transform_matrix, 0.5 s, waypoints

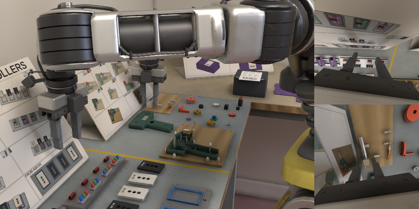R 579 -185 33, 2 -3 -100, -94 -34 0, 30. L 475 278 100, 0 0 -100, 11 -99 0, 52. Base. Camera -163 810 495, 54 -76 -36, -82 -58 -1
right matrix: 0.342 -0.940 0.015 0.579 -0.939 -0.342 -0.028 -0.185 0.031 -0.005 -1.000 0.033; gripper: 0.030
left matrix: 0.994 0.107 -0.002 0.475 0.107 -0.994 0.000 0.278 -0.002 0.000 -1.000 0.100; gripper: 0.052
base: 0.000 0.000 0.000

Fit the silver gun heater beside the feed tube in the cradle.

right matrix: 0.350 -0.937 0.015 0.579 -0.936 -0.351 -0.028 -0.185 0.031 -0.005 -0.999 0.033; gripper: 0.009
